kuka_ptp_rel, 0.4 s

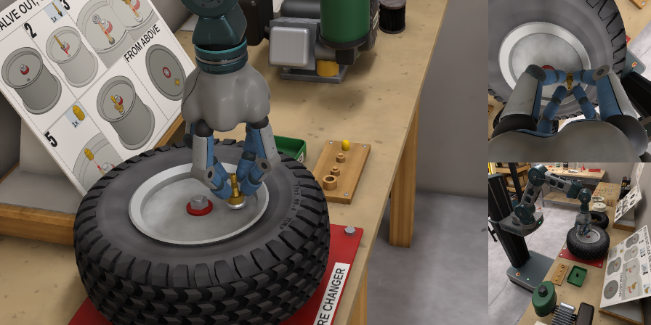R joints 24 -39 24 92 1 64 -155, 609 40 170, 0 0 -100, -99 17 0, 23, tips 0 -21 157, 21 0 157, 0 21 157, -21 0 157. Torso joints 589. Camera 201 777 734, 39 -74 -54, -90 -43 -7

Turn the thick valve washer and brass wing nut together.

PTP_REL {A1 0.82, A2 -1.29, A3 1.88, A4 1.24, A5 0.27, A6 -3.08, A7 -8.25}
GRIP(22.9)
